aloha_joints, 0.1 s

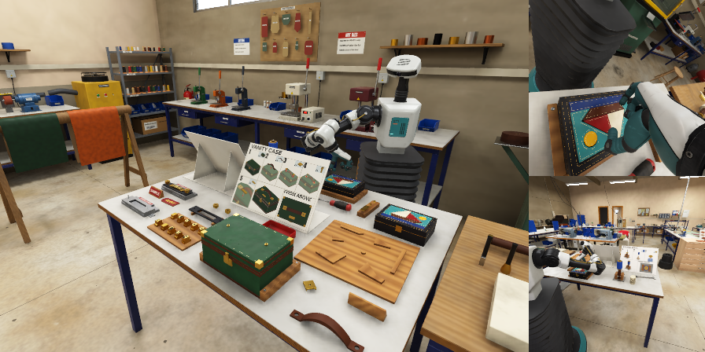R joints 24 60 118 110 -108 -62, 358 -308 928, -1 0 -100, -30 95 0, 30, tips 16 16 107, 16 79 108, 7 43 73, -10 40 64, -21 39 58. Torso joints 272. Base. Camera 1785 -420 1457, -91 -18 -37, -19 98 0
[0.424, 1.044, 2.067, 1.926, -1.891, -1.090, 0.31, 0.016, 0.016, 0.107, 0.016, 0.079, 0.108, 0.007, 0.043, 0.073, -0.010, 0.040, 0.064, -0.021, 0.039, 0.058, 0.272, 0.000, 0.000, 0.000]

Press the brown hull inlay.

[0.420, 1.051, 2.069, 1.925, -1.880, -1.099, 0.31, 0.016, 0.016, 0.107, 0.016, 0.079, 0.108, 0.007, 0.043, 0.075, -0.010, 0.040, 0.066, -0.021, 0.039, 0.060, 0.272, 0.000, 0.000, 0.000]
